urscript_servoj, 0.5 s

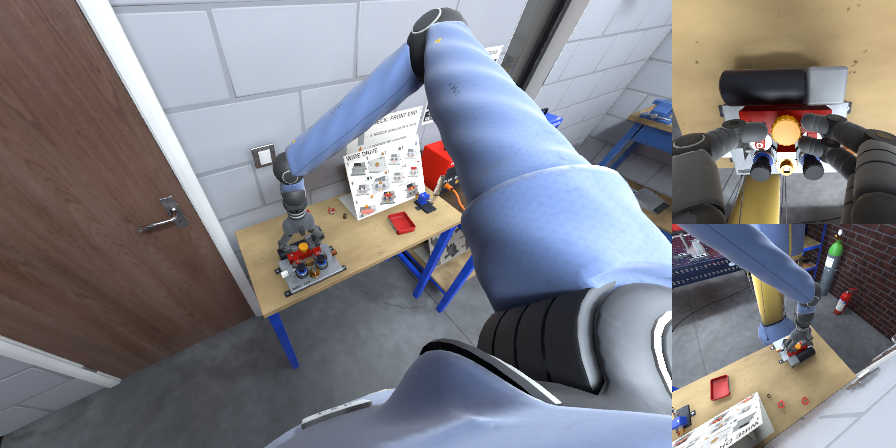R joints 106 28 -135 108 -51 2 -102, 706 -181 82, 0 0 -100, -5 -100 0, 37, tips 0 -31 158, 15 29 160, -15 29 160. Torso joints 817. Base. Camera 130 -41 814, 62 -31 -72, -44 -90 0
servoj([1.8457, 0.4948, -2.3635, 1.8896, -0.8815, 0.0306, -1.7823])
rq_move(193)
set_thumb([0.000, -0.031, 0.158])
set_index([0.015, 0.029, 0.160])
set_middle([-0.015, 0.029, 0.160])
set_torso([0.817])
set_base([0.000, 0.000, 0.0000])

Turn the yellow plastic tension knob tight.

servoj([1.8247, 0.5113, -2.3313, 1.8840, -0.9101, 0.0241, -2.4271])
rq_move(212)
set_thumb([0.000, -0.025, 0.158])
set_index([0.015, 0.021, 0.160])
set_middle([-0.015, 0.026, 0.159])
set_torso([0.819])
